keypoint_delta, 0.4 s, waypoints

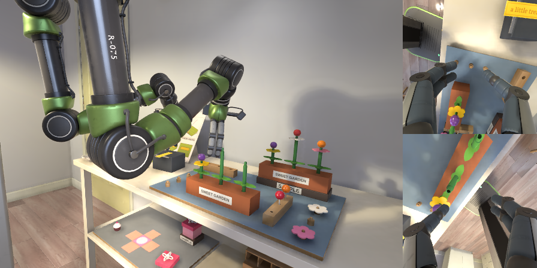R 40 158 691, -10 99 -6, 3 -5 -100, 78, tips 0 -48 146, 12 47 147, -12 47 147. L -117 189 881, -7 100 4, 51 0 86, 47, tips 0 33 145, 12 -31 147, -12 -32 147. Camera 1114, 0 16 99, 100 -3 0

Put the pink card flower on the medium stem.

R598531373529499511524503502t500499500i500501500m500500500 L500500500503500505498500497t500500500i500500500m500500500
